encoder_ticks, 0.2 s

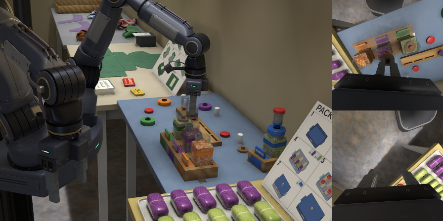R joints 37 7 2 86 -17 75 -19, 353 -503 236, 0 0 -100, 24 97 0, 76. L joints -34 35 -27 88 -5 65 22, 493 128 174, -1 0 -100, -14 99 0, 12. Torso joints 502. Base. Camera 727 -1217 742, -22 90 -39, 97 25 3
2464,2132,2068,3025,1853,2907,1837,76,1656,2442,1742,3046,1987,2789,2297,12,502,0,0,2048

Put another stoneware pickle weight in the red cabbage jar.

2464,2132,2068,3026,1854,2907,1837,76,1657,2465,1748,3037,1995,2774,2305,6,502,0,0,2048
